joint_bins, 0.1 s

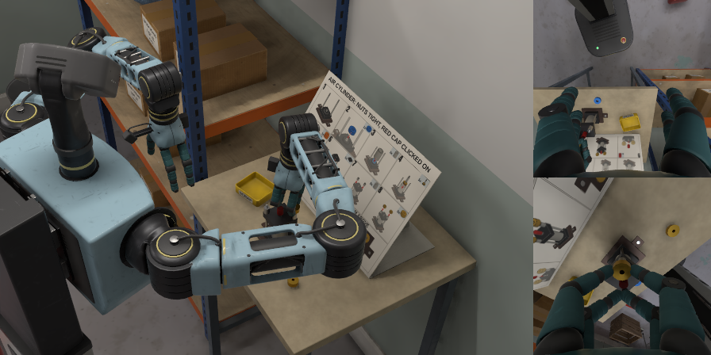R joints 90 41 -89 103 94 -88 -145, 459 -125 131, -4 7 -100, -90 -45 0, 18, tips 19 -17 131, 19 17 131, -19 5 126, -19 -6 127. L joints 91 32 -70 131 105 -105 -5, 290 68 231, 0 0 -100, 27 96 0, 112, tips 19 66 131, 19 -66 131, -19 -66 131, -19 66 131. Torso joints 663. Base. Camera -340 -859 1255, 51 51 -69, 71 -70 1

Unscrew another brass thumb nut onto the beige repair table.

128 128 128 128 128 128 128 7 128 128 128 128 128 128 128 128 128 128 128 128 128 128 128 128 128 128 128 255 128 128 128 128 128 128 128 128 128 128 128 128 128 128 128 128
